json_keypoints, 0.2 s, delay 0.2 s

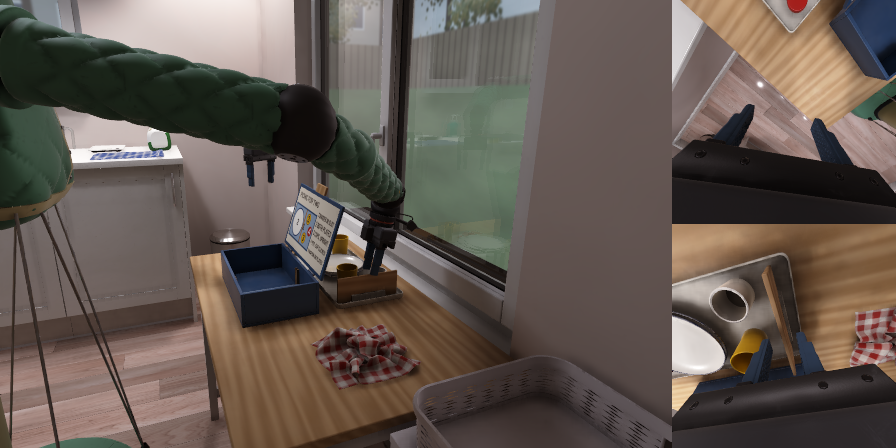R 865 -12 92, -21 -1 -98, 7 -100 0, 35. L 648 470 254, 0 0 -100, -82 -58 1, 80. Base. Camera 447 -1022 531, 29 92 -28, 95 -30 0
{"right": {"points": [890.4, -10.7, 209.3, 863.3, 15.3, 92.0, 867.0, -39.6, 91.9]}, "left": {"points": [648.6, 470.8, 373.8, 607.3, 441.4, 254.0, 689.1, 499.0, 253.5]}, "base": [0.0, 0.0, 0.000]}

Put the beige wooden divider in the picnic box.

{"right": {"points": [885.5, -11.2, 185.8, 858.6, 14.9, 68.6, 862.2, -40.0, 68.4]}, "left": {"points": [648.7, 470.5, 373.8, 607.4, 441.2, 254.1, 689.2, 498.7, 253.6]}}
